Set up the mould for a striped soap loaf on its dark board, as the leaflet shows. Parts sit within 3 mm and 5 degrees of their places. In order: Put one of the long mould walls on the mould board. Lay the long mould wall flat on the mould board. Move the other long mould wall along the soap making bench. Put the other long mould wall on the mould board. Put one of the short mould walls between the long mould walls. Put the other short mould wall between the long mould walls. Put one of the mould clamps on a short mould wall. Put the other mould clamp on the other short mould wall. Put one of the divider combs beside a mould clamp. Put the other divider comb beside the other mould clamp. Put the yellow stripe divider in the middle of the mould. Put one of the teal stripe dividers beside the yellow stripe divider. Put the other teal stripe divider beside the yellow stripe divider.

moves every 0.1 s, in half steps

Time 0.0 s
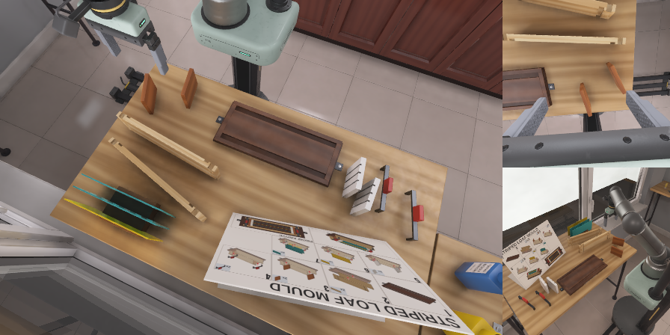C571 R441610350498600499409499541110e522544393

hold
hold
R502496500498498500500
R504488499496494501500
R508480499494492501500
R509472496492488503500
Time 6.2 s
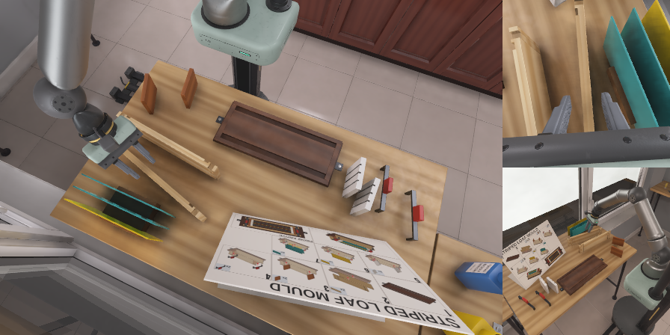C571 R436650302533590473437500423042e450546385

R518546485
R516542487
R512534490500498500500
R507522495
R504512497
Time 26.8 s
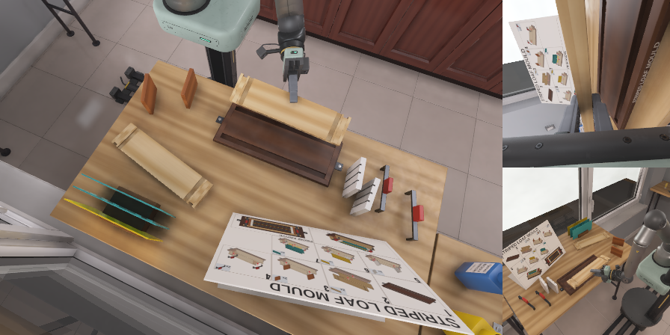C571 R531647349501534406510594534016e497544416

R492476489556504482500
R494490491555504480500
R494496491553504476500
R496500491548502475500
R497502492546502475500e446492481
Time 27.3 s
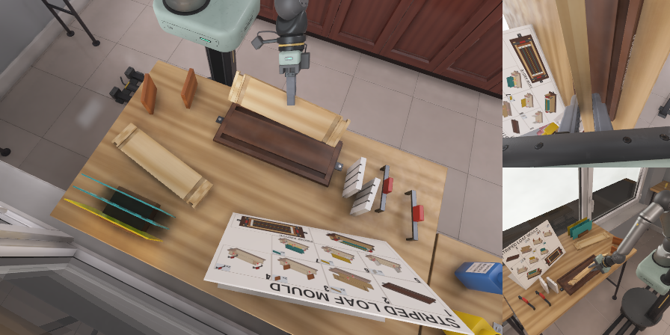C571 R530644347508573432525565572016e477532420

R499504492544502476500e436502461
R498504490542502474500
R499508492542502472500
R497516494543504470500e404542420
R499522494541502470500e408554419
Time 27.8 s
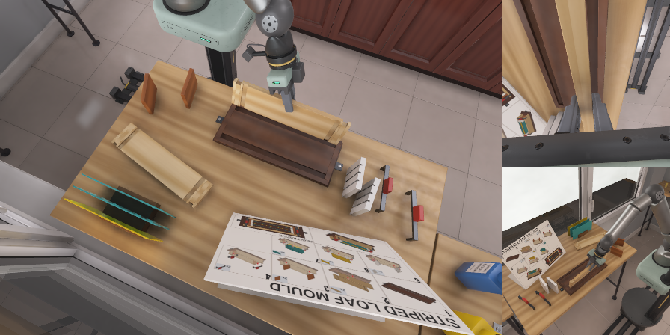C571 R529646344529591470539517591016e455536404

R499528496529500479500e435550435
R500532500514500489500e466538457
R501524504506500497500e490520477
R500514502e501508492
R498506502e504502497
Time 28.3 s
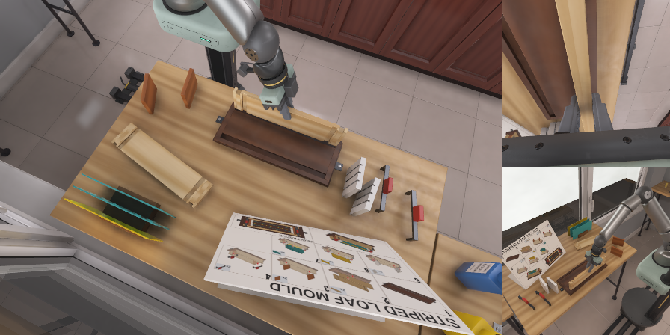C571 R530652343538591483540500592016e447545393

Re502502500
hold
hold
R500500500
hold
hold
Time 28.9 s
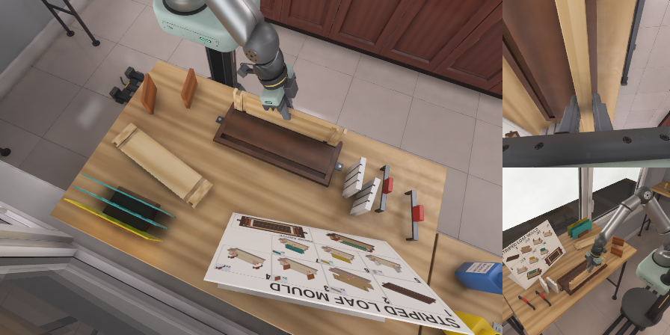C571 R529653344538591483540500592016e447545393

R500504500502502498500
R500510500
R500514500
R500512502
R500510500
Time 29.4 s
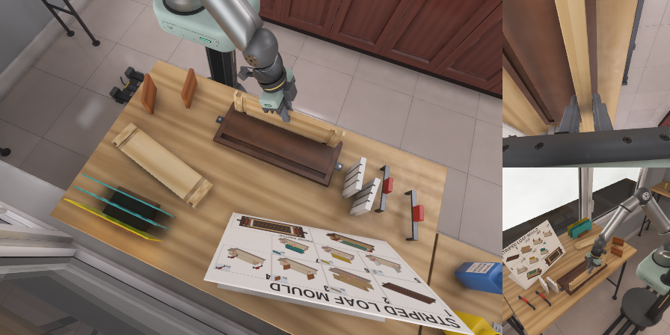C571 R530656344539591483541499591016e447546392

R500506500
R500502500
hold
hold
R500502500500500500512
hold
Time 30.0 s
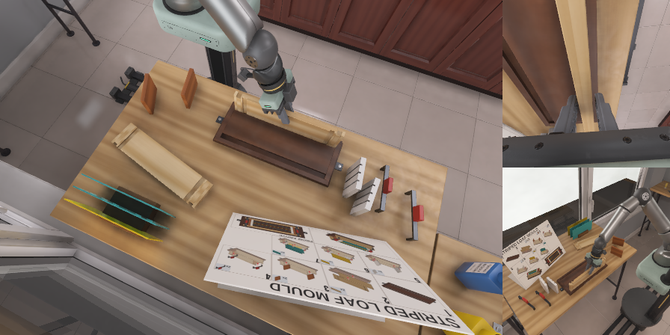C571 R530657343539591483541500591024e448546391

hold
hold
hold
hold
R500480502
R498456500
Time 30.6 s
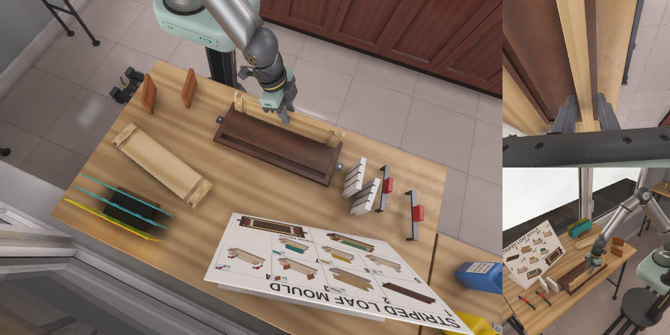C571 R530655344539591483541499591028e447546392

R489432498
R474422493498502500500
R442438484496506503500
R414470477495508505540
R402500473495508505540
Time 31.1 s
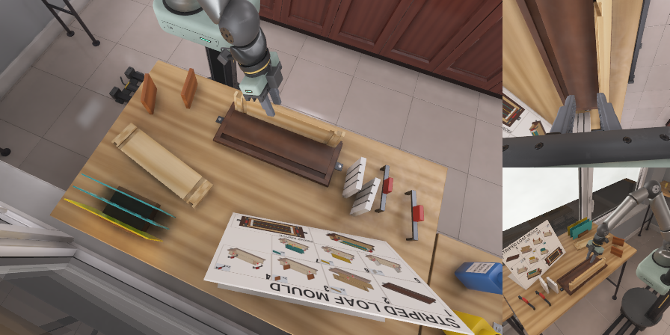C571 R515640339536591478545504589045e438538401

R399518472494508503540
R399526472496508503540
R398530474496508503534
R400532476498508502500
R402530475500506502500
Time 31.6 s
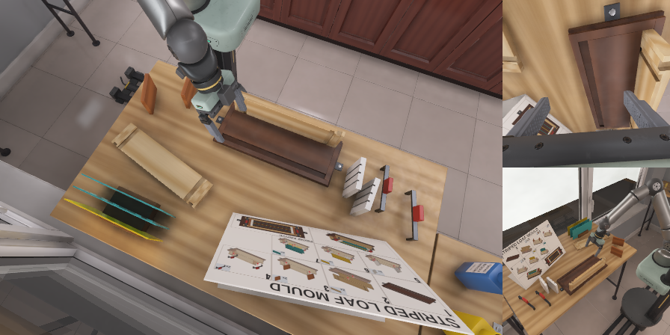C571 R490647332532591473550507586104e425539404

R402530473500506500500
R402530475500508500500
R402530475502508500500
R402530475502506498500
R400530476502506498500
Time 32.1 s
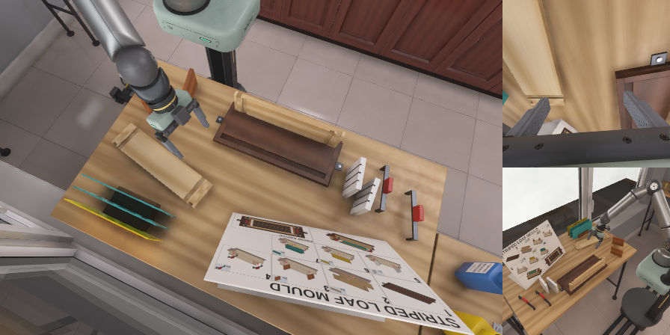C571 R460656324532591472556506583104e408547403

R402530477504506497500
R406530476504506497500
R409528478504504497500e438552503
R426522483504504497500
R447516485504504497500
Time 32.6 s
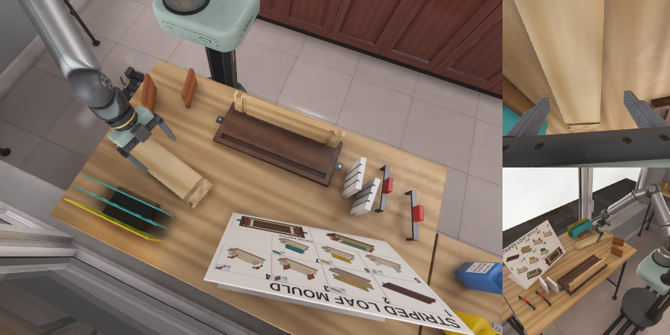C571 R437663317533591474560501580104e392560404

R468510492502502498500
R483506495
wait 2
R500500500
hold
R500502500
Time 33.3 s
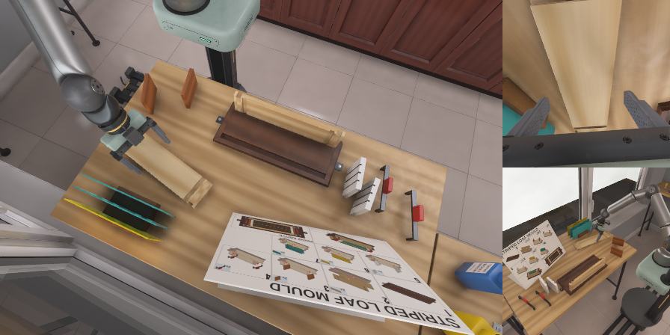C571 R434664316534591475560500580104e389563404

R506516497
R511530492500502500500
R512534488
R510532490
R507524493
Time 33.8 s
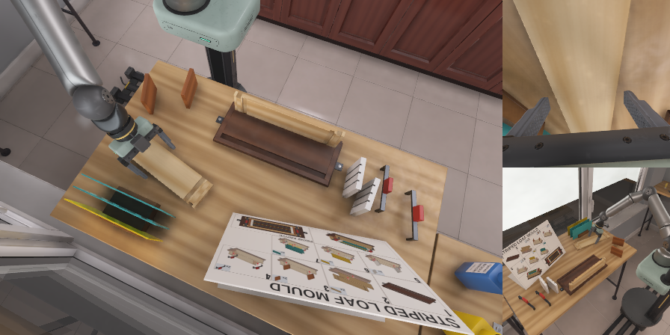C571 R436671314534591474561500579104e390567399

R507514495
R504506499
hold
R500500500
R500500500500500502460
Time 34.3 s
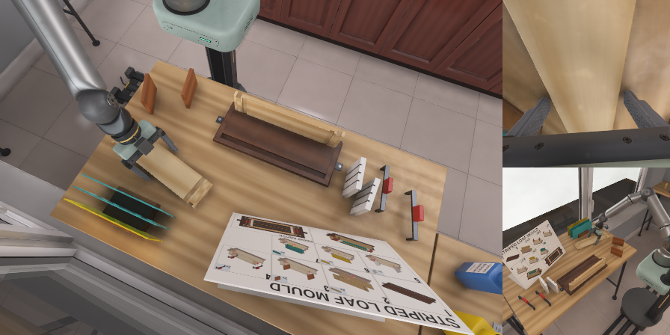C571 R437673314534591474561500579104e391568398

R500500500500500502460
R500500500500500500460
R500500500500500500490
R500500500500500500490
R500500500500500500490
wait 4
R500480500
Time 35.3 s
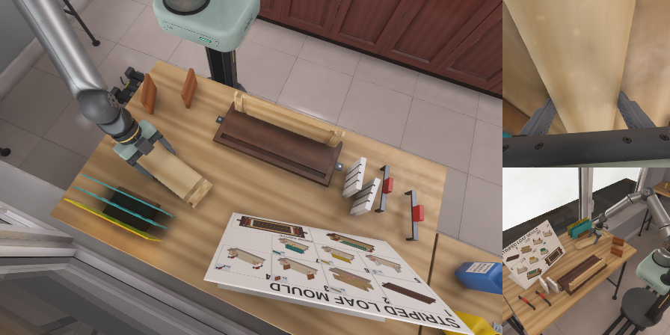C571 R437673314533591474561500579083e391567398

R500456500
R500428500
R498408500
R498396500
R496398501500504498500
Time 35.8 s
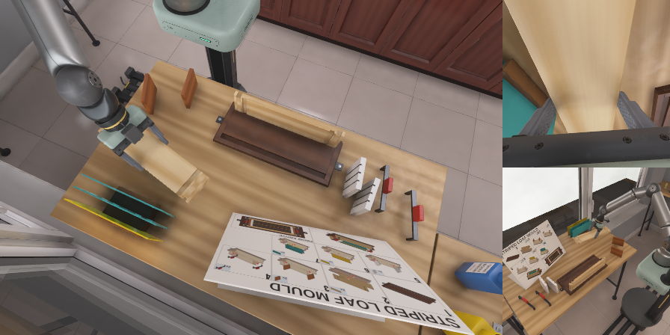C571 R437653314533591474561501579083e393557405

R477414510500520498500
R457434520500536500500
R442462527500548500500
R434488528500554500500
R430496531500556500500
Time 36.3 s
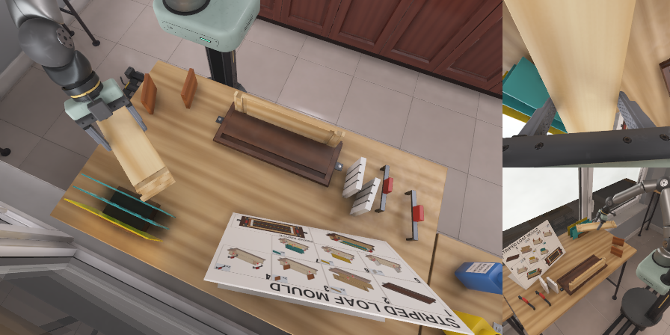C571 R425639319522591464585500553083e399542419

R431496533500556500500
R431496533500556500500
R431496533502556500500
R431494535502556502500
R431496535500558502500
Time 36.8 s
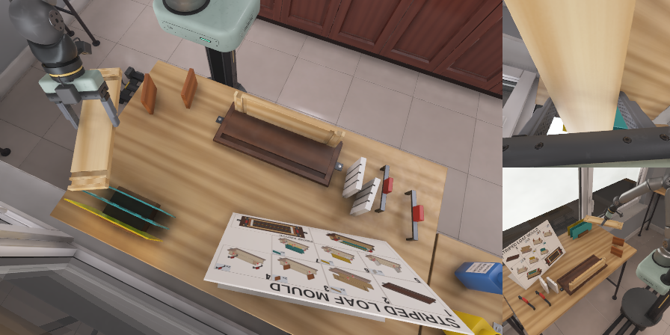C571 R405638328500591459600500501083e412532425

R432500537500556500500e536484506
R435510534500552500500e526492497
R452540527500538500500
R476566513500522500500
R491578506
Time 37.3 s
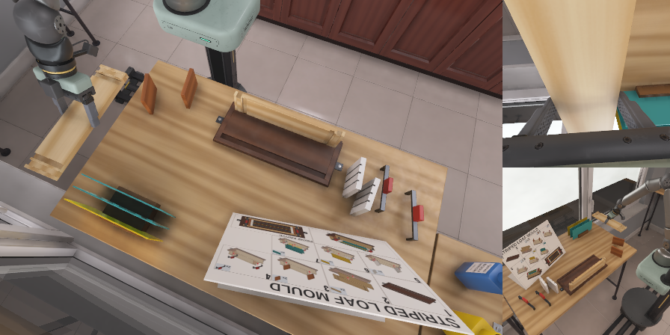C571 R390646335484591462592500460083e417531421

R498580502
R500578502
R502574500
R502560502
R500546502
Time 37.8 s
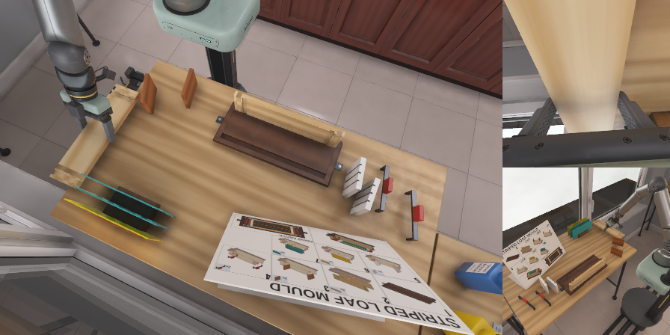C571 R390667335484591462592500460083e417540407

R500528502
R500512500
R502504500
hold
hold
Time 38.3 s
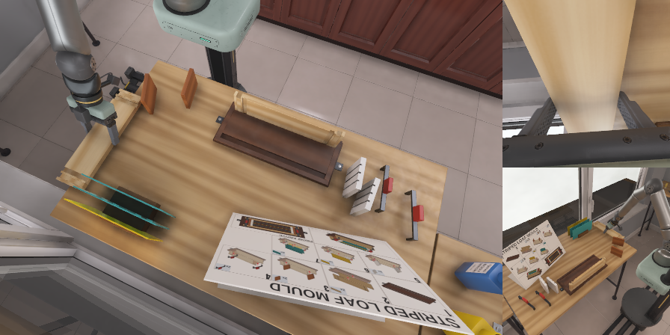C571 R390671335484591462592500460083e418542404

hold
hold
R498504500500502502500
R498508500498504502500
R500508500
R500504500
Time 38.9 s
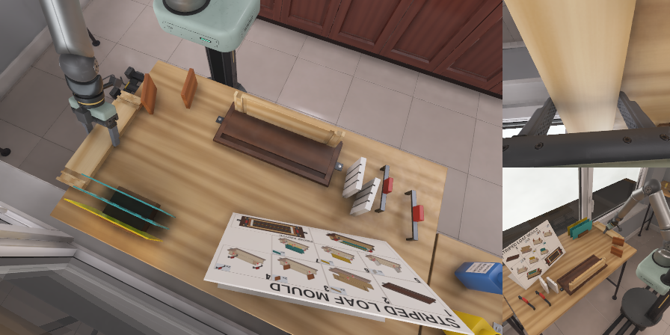C571 R390673335482591462591500458083e420543402

R500502500
R500502500500500500517
hold
hold
hold
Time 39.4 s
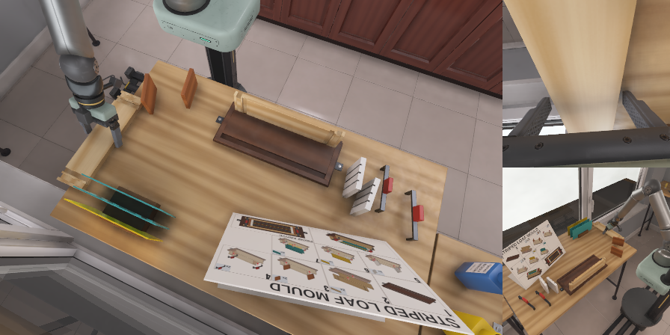C571 R390673335482591462591500458100e420543401

hold
hold
R500482500
R500464502500500498500
R499460506498502488500
R496466511496504478500
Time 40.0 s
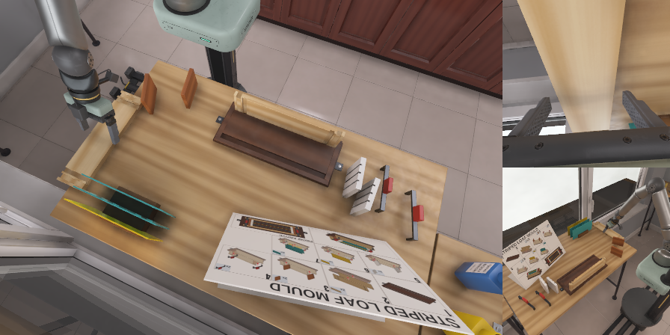C571 R390667335485591462591497458100e415540408

R492470512493506473500e410500577
R494478513492508465500e403514579
R493488516489508459460e395530582
R489492518484508456460
R491494518481510453460
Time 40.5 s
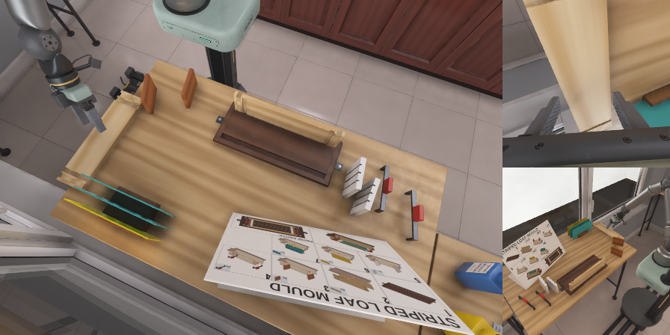C571 R388662340512588454581464453060e388546429

R489494518477512449472
R487494521473512450500
R486494521471510452500
R485496519469510453500
R483498517467512453500
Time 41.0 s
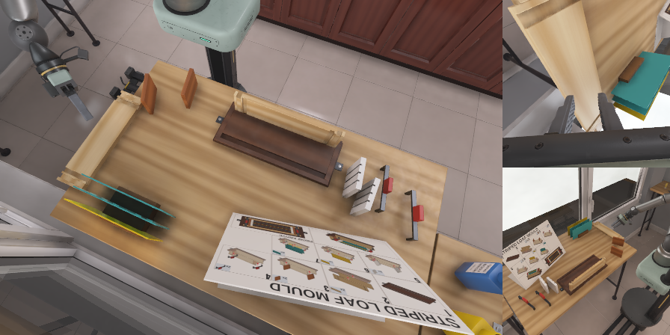C571 R385660345542562433550423460032e360576460

R481500520465512455500
R483504519464512460500
R484510521463512462500
R481520520461512464500
R481534518464512468500
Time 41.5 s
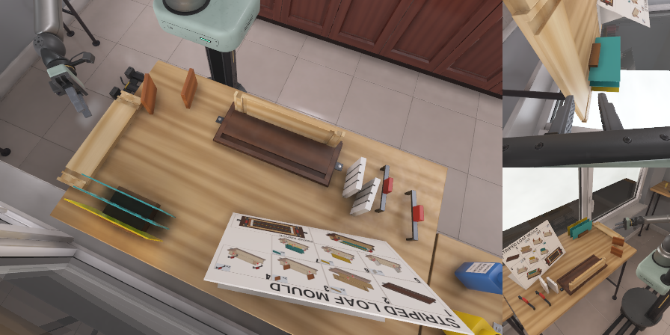C571 R379662350549517414512402487032e357623486

R488542512474508478500
R495542507486504488500
R498534502493502495500
R500524502
R500512500
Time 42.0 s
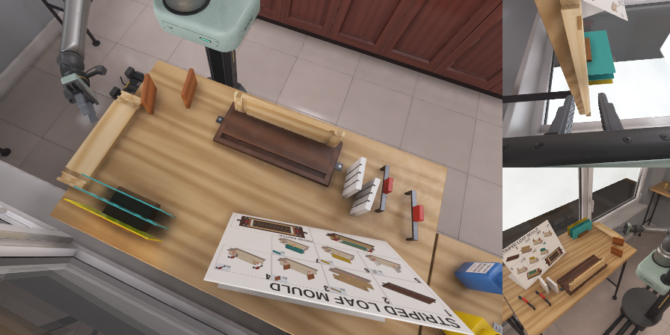C571 R377671352546500411500400500032e363645490

hold
hold
R502500498
R508500486
R513500471502498500500
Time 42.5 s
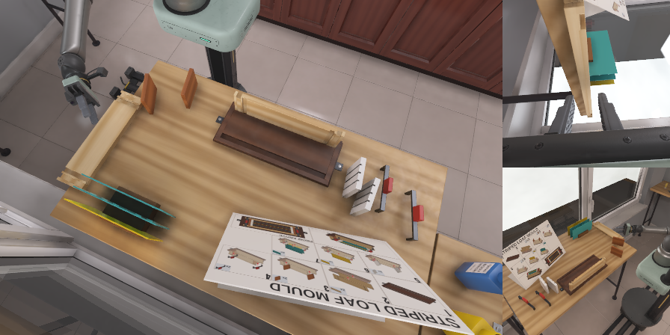C571 R378672350546500411500400500032e363646489

R516500465
R518500462
R518500464
R516500465
R515500469
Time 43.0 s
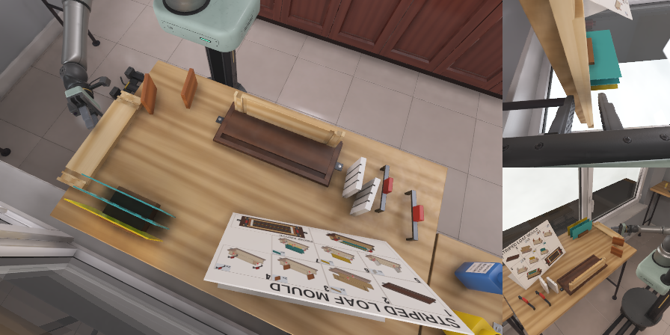C571 R383672341547501412500400499032e361647480

R513502473
R511500482
R506500489
R503500493
hold
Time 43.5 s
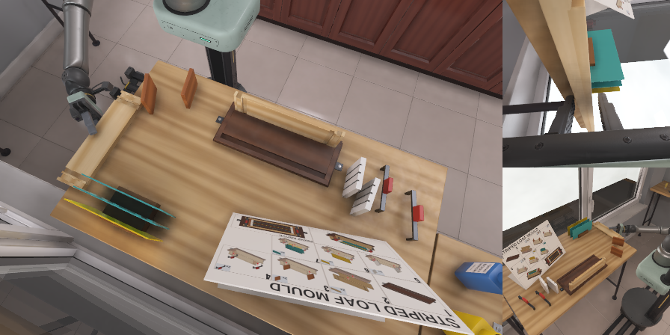C571 R385672336547501412500400499032e360648476

hold
R500500500500500500468
hold
hold
hold
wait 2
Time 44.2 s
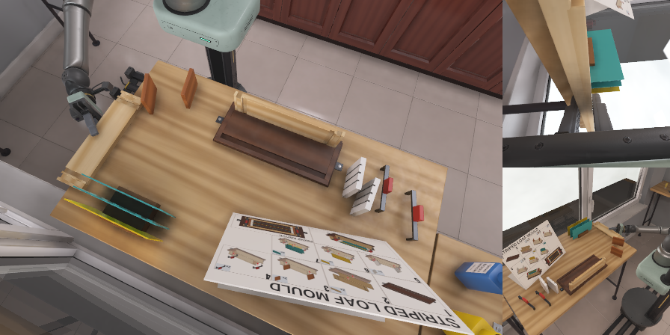C571 R385672336547500412500400500016e360649476

R500478502
R500454502
R500424500
R502406498
R510394498500496500500
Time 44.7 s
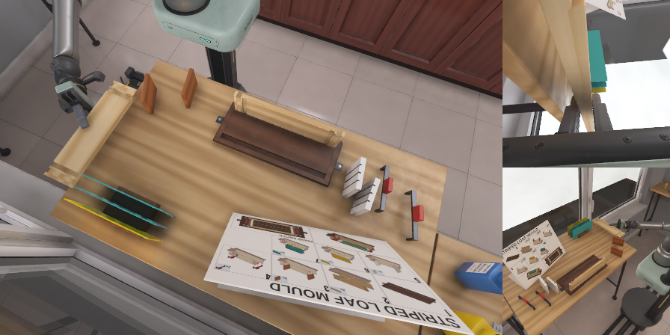C571 R385660336547501412500400499016e357638477

R516394499502494502500
R530396497505490505500
R544404494508484511500
R565424490511476516500
R585446488516468521500
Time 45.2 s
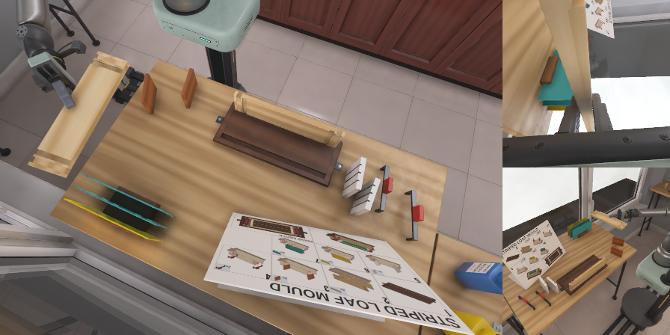C571 R396632335557512419510401492016e353607471

R599476488517464527500e510382423
R608502488516460532500
R608518488512460532500
R608520488508460535500
R606520489505460536500
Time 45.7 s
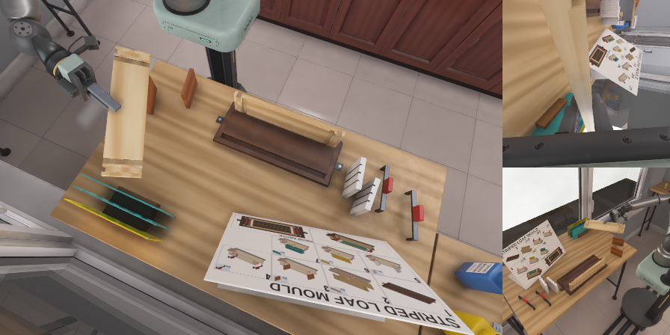C571 R422631333573539444540409488016e360579447

R603520487503460536500
R603522487498460535500
R603520487494460536500
R601518486490462534500
R601518486488462533500
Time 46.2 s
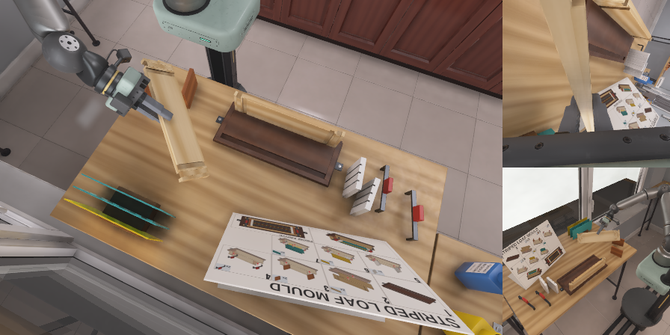C571 R454638330570566473571431515016e377563421

R601516484483460531500
R600516482479460530500
R602516481477462529500e575482429
R602514481474462525500e576488435
R602514481471462521500e577492441
